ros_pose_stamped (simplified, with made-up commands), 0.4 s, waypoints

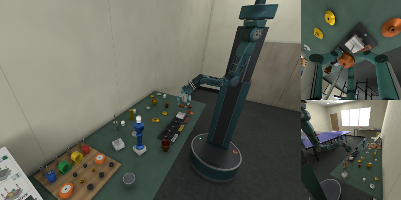R 399 -307 126, 37 -6 -93, -25 95 -17, 48, tips 0 -35 153, 23 14 151, -29 17 152. Base. Camera 1383 1 697, -75 -47 -47, -54 84 1
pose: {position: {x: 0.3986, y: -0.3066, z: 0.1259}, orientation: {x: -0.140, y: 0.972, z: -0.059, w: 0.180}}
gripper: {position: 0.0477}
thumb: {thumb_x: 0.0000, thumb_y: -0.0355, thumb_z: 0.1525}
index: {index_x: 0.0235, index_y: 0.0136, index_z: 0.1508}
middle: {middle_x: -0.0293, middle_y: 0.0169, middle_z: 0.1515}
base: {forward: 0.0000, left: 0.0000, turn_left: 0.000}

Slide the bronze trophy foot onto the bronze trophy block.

pose: {position: {x: 0.3986, y: -0.3067, z: 0.0622}, orientation: {x: -0.139, y: 0.972, z: -0.060, w: 0.182}}
gripper: {position: 0.0325}
thumb: {thumb_x: 0.0000, thumb_y: -0.0296, thumb_z: 0.1512}
index: {index_x: 0.0234, index_y: 0.0139, index_z: 0.1509}
middle: {middle_x: -0.0212, middle_y: 0.0149, middle_z: 0.1499}
base: {forward: 0.0002, left: 0.0000, turn_left: -0.001}
